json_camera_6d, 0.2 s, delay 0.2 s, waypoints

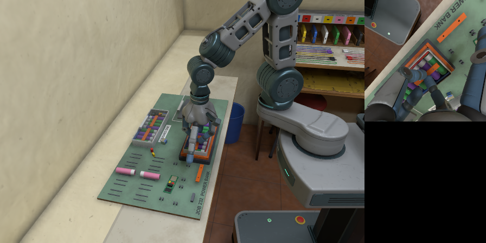R 56 60 971, 1 80 60, -97 -15 22, 0, tips 0 -8 157, 126 0 136, 0 9 156, -20 0 125. Base. Camera 686, -3 -81 -59
{"arm": {"position": [0.056, 0.060, 0.971], "rotation": [-0.261, 0.580, -0.772, -0.965, -0.148, 0.216], "gripper": 0.000, "thumb": [0.000, -0.008, 0.157], "index": [0.126, 0.000, 0.136], "middle": [0.000, 0.009, 0.156], "ring": [-0.020, 0.000, 0.125]}, "base": [0.000, 0.000, 0.000]}

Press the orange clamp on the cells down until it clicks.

{"arm": {"position": [0.054, 0.063, 0.971], "rotation": [-0.261, 0.580, -0.772, -0.965, -0.147, 0.216], "gripper": 0.000, "thumb": [0.000, -0.006, 0.156], "index": [0.126, 0.000, 0.136], "middle": [0.000, 0.006, 0.156], "ring": [-0.020, 0.000, 0.125]}, "base": [0.000, 0.000, 0.000]}
